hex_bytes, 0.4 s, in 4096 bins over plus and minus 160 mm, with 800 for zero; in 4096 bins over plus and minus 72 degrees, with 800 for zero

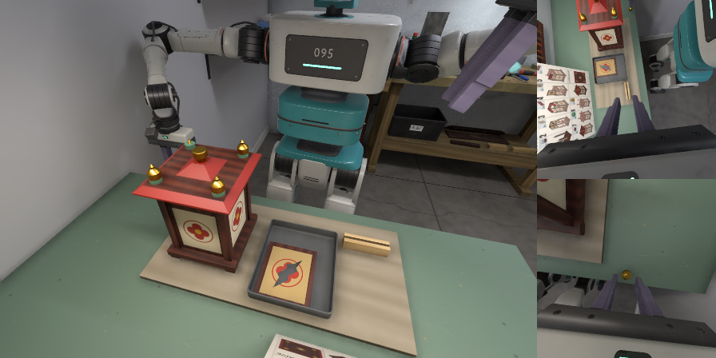R -282 495 643, 0 100 0, -96 0 27, 40. L 297 142 384, -30 95 8, 26 0 97, 28. Base. Camera 552, 0 62 78, 100 -1 0

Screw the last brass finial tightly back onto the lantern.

8037F68C5800800800BB8800800800800800800C88800800800
